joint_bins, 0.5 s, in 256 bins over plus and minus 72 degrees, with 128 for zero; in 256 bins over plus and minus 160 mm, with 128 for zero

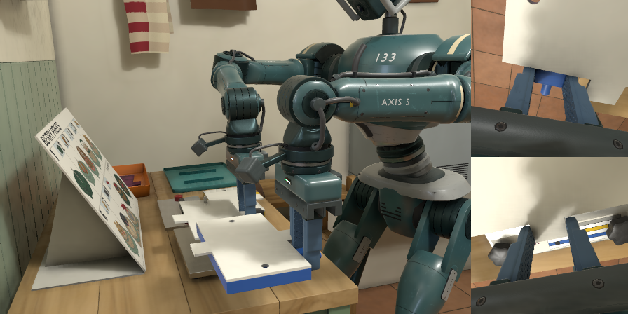R joints 96 2 -104 68 -78 79 -97, 502 41 78, -2 1 -100, -33 -94 -1, 35. L joints 89 38 -86 59 88 -92 3, 594 309 110, 0 -1 -100, -32 -95 1, 29. Torso joints 352. Base. Camera 977 726 381, -54 -81 -23, -83 56 -4

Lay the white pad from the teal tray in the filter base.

120 126 124 125 123 121 128 75 128 128 128 128 128 128 128 0 128 128 128 128
